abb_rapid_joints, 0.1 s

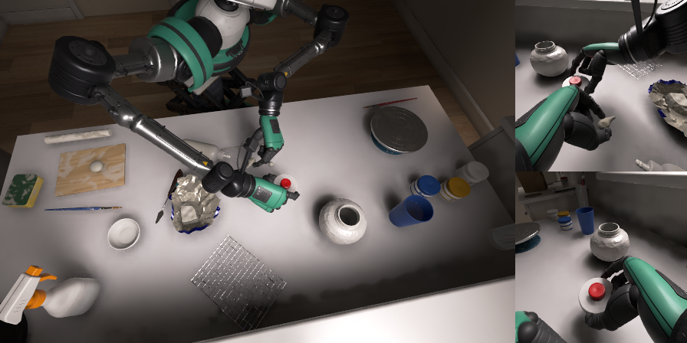R joints 17 126 -16 111 6 23 153, 574 -314 65, 5 64 -76, 100 -8 0, 43, tips 15 8 125, 15 87 125, 6 46 62, -10 43 56, -22 41 51. L joints 113 -1 -87 96 56 -56 99, 454 -299 69, -23 -55 -80, -94 35 2, 8, tips 15 -31 125, 15 -63 125, 6 -44 73, -10 -40 65, -22 -39 58. Torso joints 64. Camera 650 -579 708, -23 36 -90, 82 57 2
T_ROB_R: MoveAbsJ [17.2,126.0,-16.0,110.7,6.0,23.1,153.2], vmax, fine, tool0;
T_ROB_R: g_MoveTo 43.4;
T_ROB_R: Set_thumb [15.4,7.8,124.6];
T_ROB_R: Set_index [15.1,86.8,125.4];
T_ROB_R: Set_middle [6.3,45.5,62.4];
T_ROB_R: Set_ring [-10.0,43.1,55.8];
T_ROB_R: Set_little [-21.8,41.4,50.9];
T_ROB_L: MoveAbsJ [113.3,-1.3,-86.5,95.6,56.5,-55.8,99.1], vmax, fine, tool0;
T_ROB_L: g_MoveTo 7.8;
T_ROB_L: Set_thumb [14.8,-30.7,124.5];
T_ROB_L: Set_index [15.2,-63.0,125.1];
T_ROB_L: Set_middle [6.5,-43.9,72.8];
T_ROB_L: Set_ring [-10.0,-40.0,64.7];
T_ROB_L: Set_little [-21.8,-38.7,58.2];
Set_torso [64.0];

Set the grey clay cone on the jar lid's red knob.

T_ROB_R: g_MoveTo 27.9;
T_ROB_R: Set_thumb [15.1,17.1,124.4];
T_ROB_R: Set_index [15.7,77.8,125.4];
T_ROB_R: Set_middle [6.3,45.5,62.3];
T_ROB_R: Set_ring [-10.2,43.4,55.6];
T_ROB_R: Set_little [-21.2,40.8,51.7];
T_ROB_L: MoveAbsJ [114.6,-0.2,-86.0,94.6,53.7,-59.7,106.1], vmax, fine, tool0;
T_ROB_L: g_MoveTo 5.6;
T_ROB_L: Set_thumb [15.0,-31.6,124.3];
T_ROB_L: Set_index [15.1,-61.6,124.7];
T_ROB_L: Set_middle [6.4,-43.8,72.5];
T_ROB_L: Set_ring [-10.0,-40.0,64.5];
T_ROB_L: Set_little [-21.5,-38.8,58.2];
